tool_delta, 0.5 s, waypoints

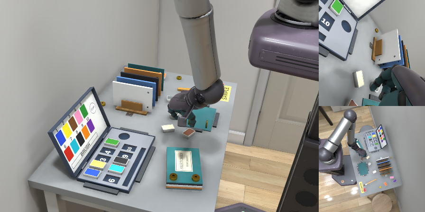R 106 634 899, 26 90 34, -79 -1 62, 28, tips 15 17 124, 15 77 126, 7 44 74, -10 40 66, -22 39 59. Base. Camera 705, 2 54 84, 100 -4 0

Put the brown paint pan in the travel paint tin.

R492492534501490502501t500499500i500500500m500500500r500500500l500500500 B500500500
